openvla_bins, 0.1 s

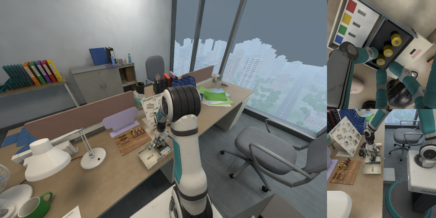R -13 265 875, 2 79 62, -31 -58 75, 26, tips 0 -22 146, 107 -35 134, 12 16 146, -12 17 146, -106 -34 135. Base. Camera 1550, 0 -80 -60

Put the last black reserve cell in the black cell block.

119 119 127 127 130 130 46 128 128 128 128 128 128 128 128 128 128 128 128 128 128 128 128 128 128
